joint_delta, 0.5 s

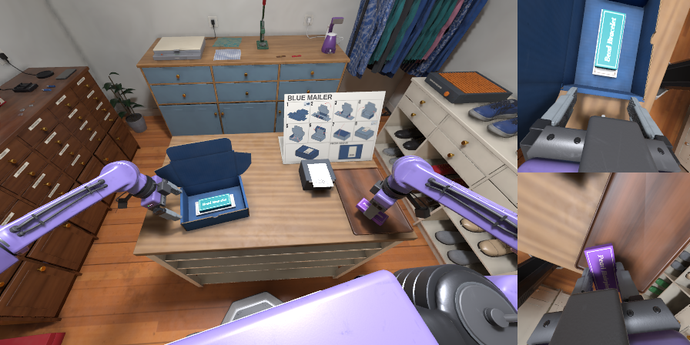R joints 98 113 67 124 -73 -95 17, 307 -482 942, 0 0 -100, 40 -92 0, 44. L joints 80 53 85 96 -59 -74 -33, 515 169 939, -1 -38 -92, -100 4 -1, 94. Torso joints 828. Base. Head -16 52. Camera 120 -21 1538, 59 -17 -79, -27 -96 0

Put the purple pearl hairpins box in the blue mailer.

R501413559557573427587495 L494490495487494503496501 B500500500
